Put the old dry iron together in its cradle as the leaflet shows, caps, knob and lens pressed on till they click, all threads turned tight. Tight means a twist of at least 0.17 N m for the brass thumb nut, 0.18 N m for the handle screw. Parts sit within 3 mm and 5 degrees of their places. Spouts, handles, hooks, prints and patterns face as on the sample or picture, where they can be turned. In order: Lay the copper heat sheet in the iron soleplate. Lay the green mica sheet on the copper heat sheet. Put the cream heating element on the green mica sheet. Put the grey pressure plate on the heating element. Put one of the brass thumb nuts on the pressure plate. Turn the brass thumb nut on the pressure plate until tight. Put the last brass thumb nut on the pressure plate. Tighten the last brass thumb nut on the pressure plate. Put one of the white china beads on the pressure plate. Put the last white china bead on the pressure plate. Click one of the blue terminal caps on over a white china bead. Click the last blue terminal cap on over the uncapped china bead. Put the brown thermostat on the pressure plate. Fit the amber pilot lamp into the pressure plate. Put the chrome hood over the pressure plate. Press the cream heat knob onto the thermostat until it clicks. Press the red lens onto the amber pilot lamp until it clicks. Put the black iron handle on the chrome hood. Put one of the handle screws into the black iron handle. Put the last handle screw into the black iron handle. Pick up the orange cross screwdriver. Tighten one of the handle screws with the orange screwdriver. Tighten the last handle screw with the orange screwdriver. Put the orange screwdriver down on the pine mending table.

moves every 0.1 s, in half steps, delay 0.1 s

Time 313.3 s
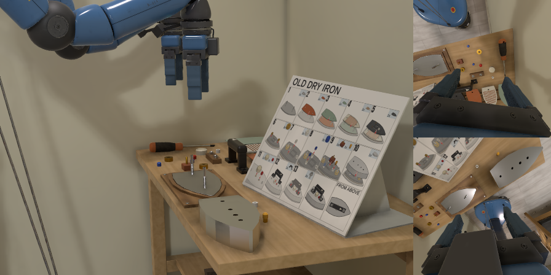C513 R495564625500600500486500401094e425522589 L476572732500600500513500599094e413537688

hold
L501500494
L502502482
L507506463
L510508441
L515510421
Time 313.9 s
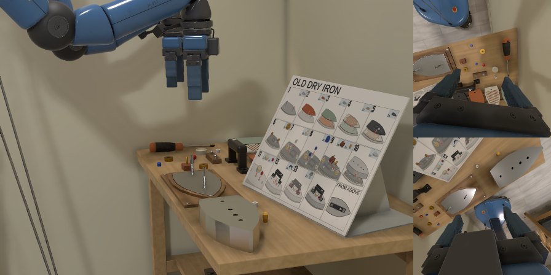C513 R495564625500600500486500401094e425522589 L477573726500600500513500599094e413537686

L518514412
L518514408
L517514405
L517514405
L517514407
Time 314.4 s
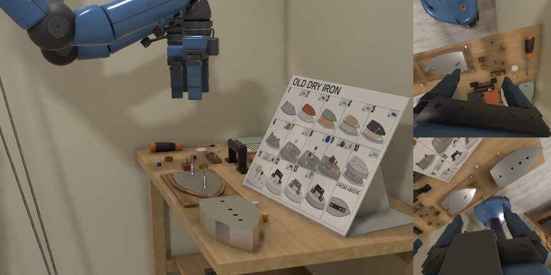C513 R495564625500600500486500401094e425522589 L482576701500600501513499599094e409539678

L517514414
L518512420
L513508437
L508504461
L503502480
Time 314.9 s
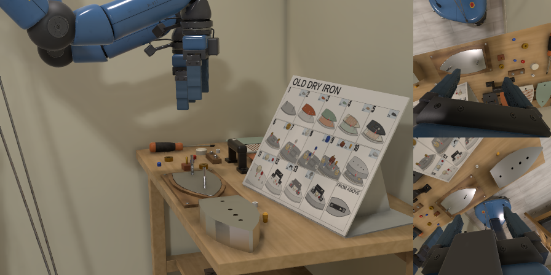C513 R495564624500600500486500401094e425522589 L486580680500600501513499599094e408540673

hold
L500500500
hold
hold
B501500501
B505502505
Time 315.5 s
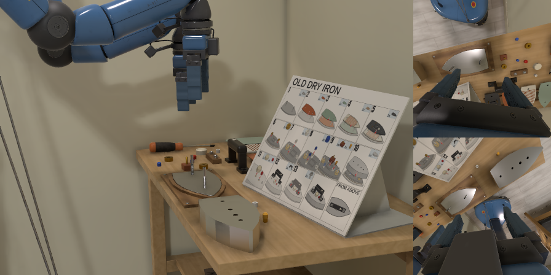C513 R495564625500600500486500401094e425522589 L486580679500600500513500599094e409540672

B510504510
B514506515
B518508520
B523509524
B526511527
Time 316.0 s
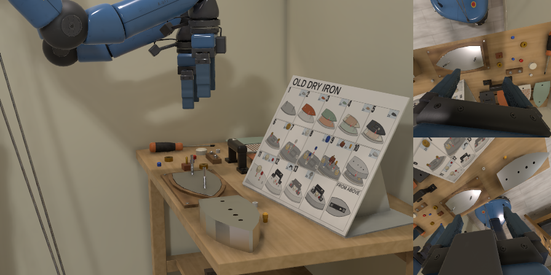C513 R500564632500600500491500400094e433522594 L489580686500600500509500600094e412540676

B529512530
B531513533
B532513535
B533514536
B534515537
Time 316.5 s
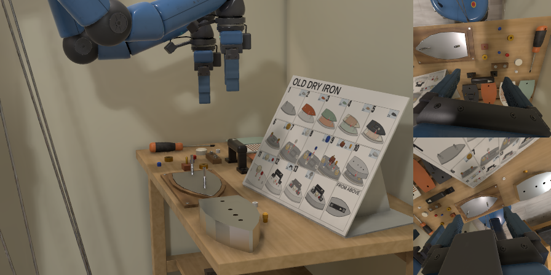C513 R515564654500600500503500400094e452522608 L498580706500600500497500600094e422540687

B534515536
B532514535
B530513533
B529512531
B526511528
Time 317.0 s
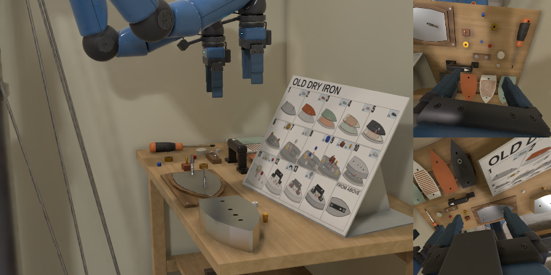C513 R529565681500600500517500401094e472522626 L504580730500600500483500599094e431540700

B523509525
B519508521
B515506516
B511504511
B506502507
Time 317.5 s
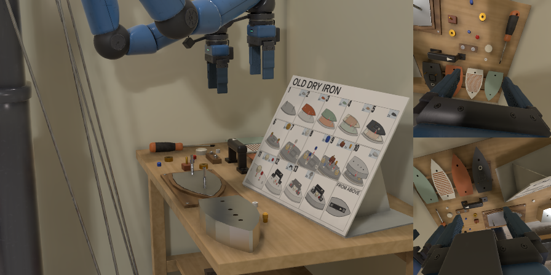C513 R535565699500600500525500403094e483522640 L506580746500600500474500597094e436540710

hold
hold
hold
R498498499
hold
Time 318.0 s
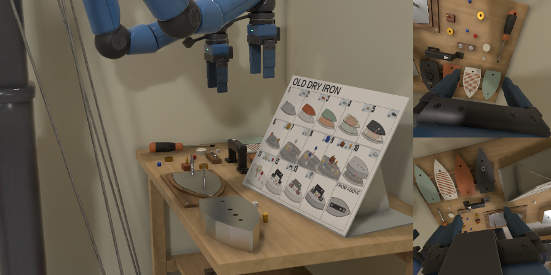C513 R535564701500600500527500404094e485522641 L505580747500600500473500596094e437540711

hold
R502504501 L502504501
R500512500e500514500 L500512500e500514500
R498528499e500532500 L498528499e500532500
R498542499e498542499 L498542499e498542499
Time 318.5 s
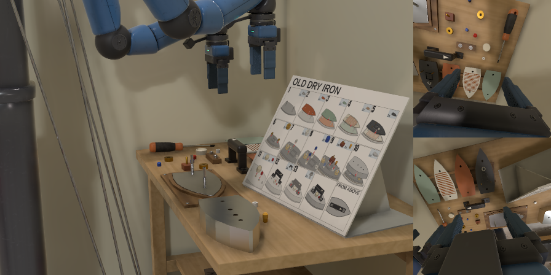C513 R535566701500600500527500404094e485523641 L506582748500600500473500596094e437541711

R500550500e498542499 L500550500e498542499
R500548500e498542499 L500548500e498540499
R500542500e500540500 L500542500e498540499
R500538500e500540500 L500538500e500540500
R498530499e502540501 L498530499e502540501
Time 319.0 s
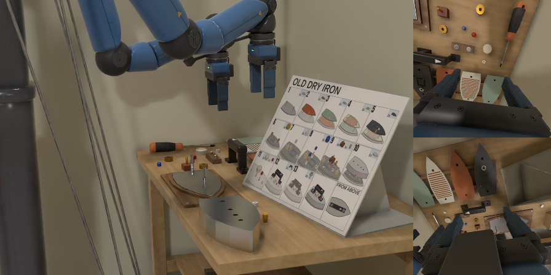C513 R535579701500600500527500404094e485537641 L506595748500600500473500596094e437554711

R498514499e502528501 L498514499e502528501
hold
hold
hold
hold
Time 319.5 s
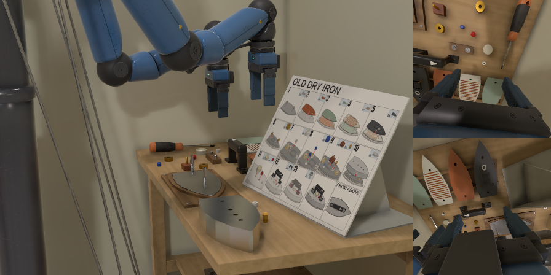C513 R535582701500600500527500404094e485540641 L506598747500600500473500596094e437558711

R486500495 L512504491
R474502485 L528510483
R462508461 L551518468
R460514437 L569526454500500500497
R478520413 L582530447
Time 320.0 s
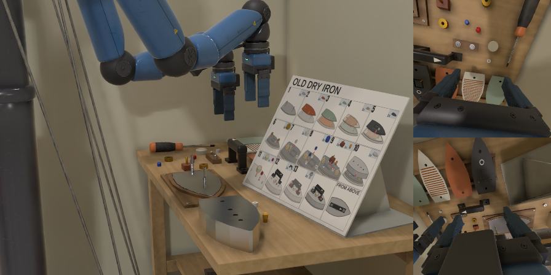C513 R529583695500600500527500404094e478547634 L514601742500600500473500596094e443556711

R499524399 L588534443
R509528394 L590536443
R513528397 L591538446
R511526398 L584540451
R510526397 L574540461
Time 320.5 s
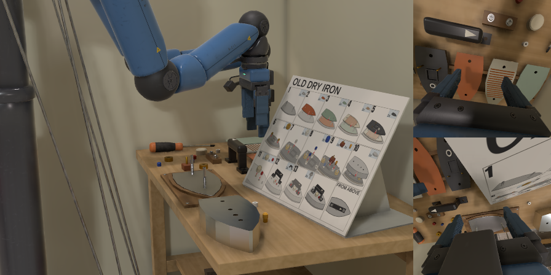C513 R529590670500600500527500404094e472554619 L536610729499600500473500596091e458551711

R511526396 L551536476
R511526396 L527526490
R508526396 L511514498
R510526397
R511526396 L499500502
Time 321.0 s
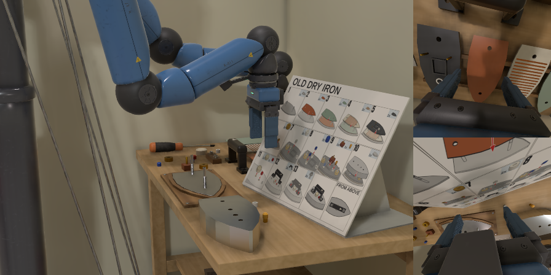C513 R532598638500600501527501404094e461559604 L548619723500600500473500596091e471543710

R511528396
R511528396
R511528398
R511532406
R510536417
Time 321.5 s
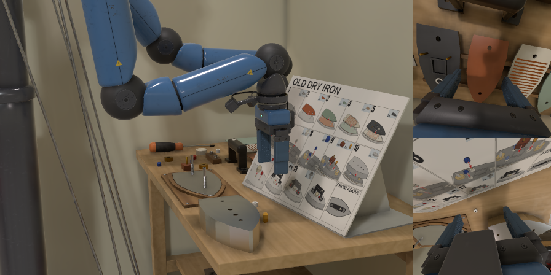C513 R535605613500600501527501404094e457559599 L548619723500600500473500596091e471544710

R507534448
R504528478
R502516494
hold
hold
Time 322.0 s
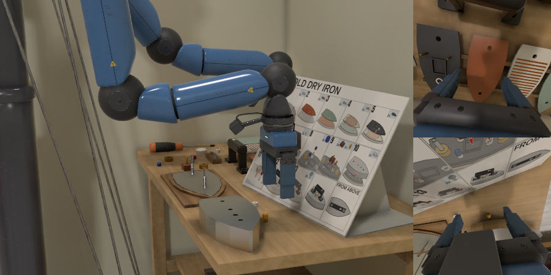C513 R536613600500600500527500404094e456559598 L548619723500600500473500596091e471544710

hold
L499506502
L499512504
R500500500 L501520506
L501526506500498500500
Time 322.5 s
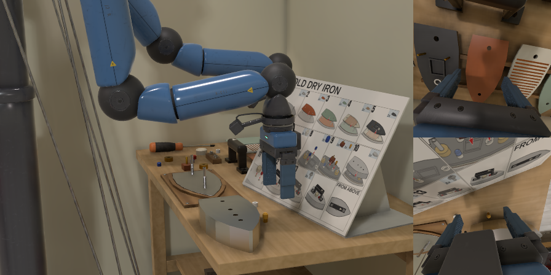C513 R536613600500600500527500404094e456559598 L548621723500600500473500596091e472543711

L499522504
L502514501
L500508500
hold
hold
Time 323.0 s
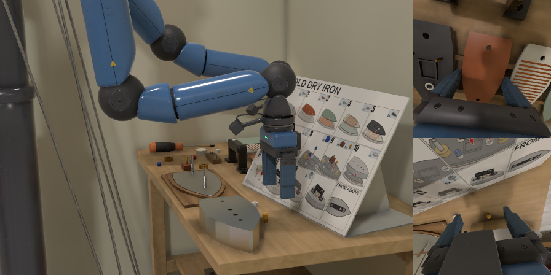C513 R536613600500600500527500404094e456559598 L548625724500600500472500596091e473542711

L500498500500500500486
hold
hold
hold
hold
hold
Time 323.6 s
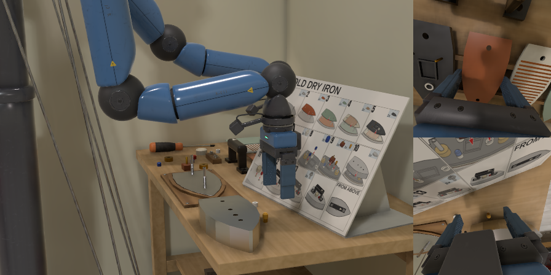C513 R536613600500600500527500404094e456559598 L548625724500600500472500596087e473542711

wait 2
L500488500
L498472499500502500500
L492450497500512500500
L486432492500522500500
L474428485500530500500
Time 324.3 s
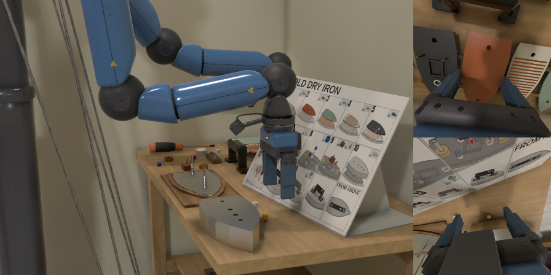C513 R536613600500600500527500404094e456560598 L547617724500600500479500598087e470544711

L462432481500534500500
L452442477500536500500
L448450473499536502500
L443458470500536503500
L440464467502536501500
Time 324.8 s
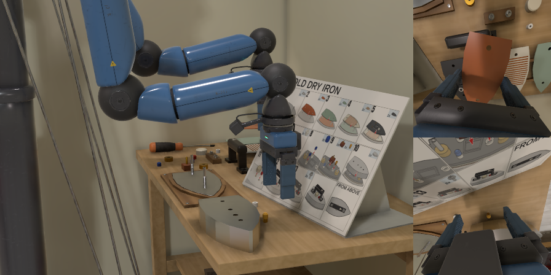C513 R536613600500600500527500404094e456559598 L535601718500600500511500599087e458551707

L435472466500536500500
L435480466499536502500
L438498469499534502500
L448518473500530500500
L468528483500520500500
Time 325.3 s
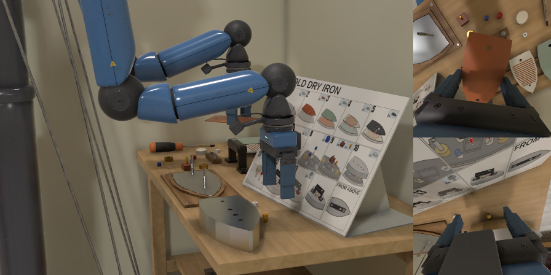C513 R536613600500600500527500404094e456559598 L518597709500600500543500590087e442557704

L488526493500510500500
L497516498
hold
hold
hold
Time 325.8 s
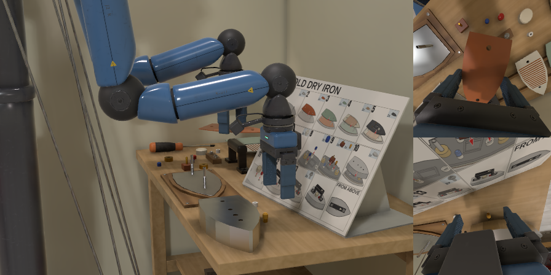C513 R536613600500600500527500404094e456559598 L515602707500600500550500587087e437558703

hold
hold
hold
L494500491
L488500476500504500500
L480502457499516502500
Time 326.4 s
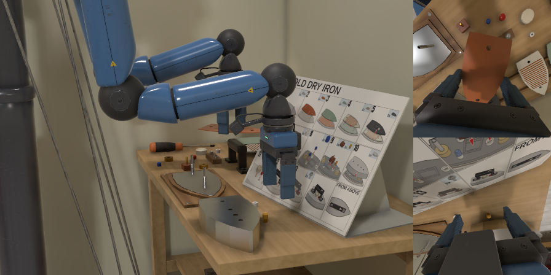C513 R536613600500600500527500404094e456559598 L515602706500600500550500587087e436558703

L470504443499528502500
L465506436499534502500
L466506435500534500500
L466506435499534502500
L469506434499536502500
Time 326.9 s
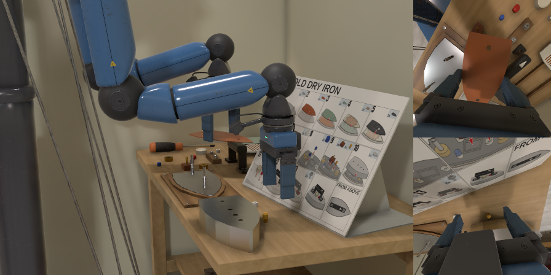C513 R536613600500600500527500404094e456559598 L506603689500600500572500570087e430559701

L468506436499536502500
L468506436499534502500
L468506436499534502500
L466508435499534502500
L468510436500530500500
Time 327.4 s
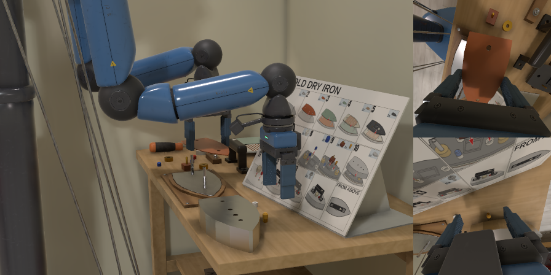C513 R536613600500600500527500404094e456559598 L498606671498600500591501541087e425560700

L472510444500526500500
L482514464499516502500
L492516484
L498508493
hold
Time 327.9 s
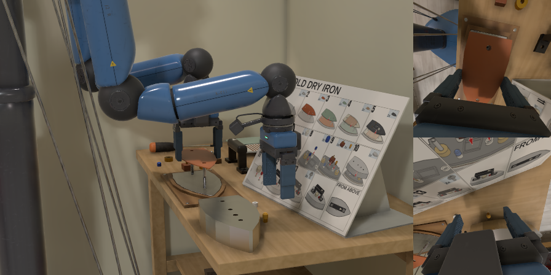C513 R536613600500600500527500404094e456559598 L492610661498600501596502526087e424560699

L500498500
hold
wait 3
L500500500500500497500
L500502500
L499504502498500499500
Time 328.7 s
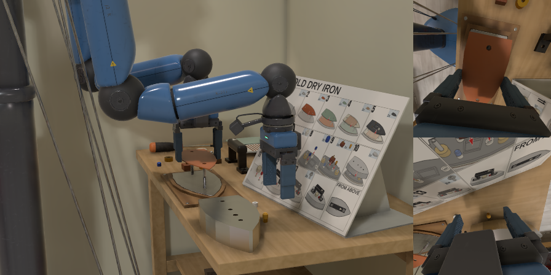C513 R536613600500600500527500404094e456559598 L493610661499600500596501527087e424560700

L499506502498500499500
L500508500
L500506500
L500506500
L498506499
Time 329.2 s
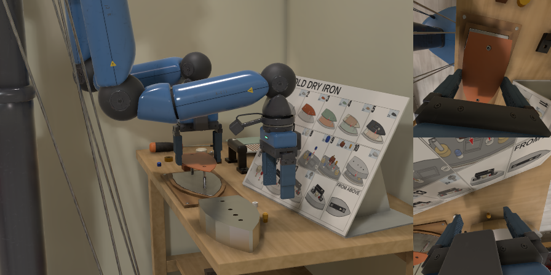C513 R536613600500600500527500404094e456559598 L493612661500600499596501527087e423560700

hold
hold
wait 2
L500504500
L500510500
L500520500
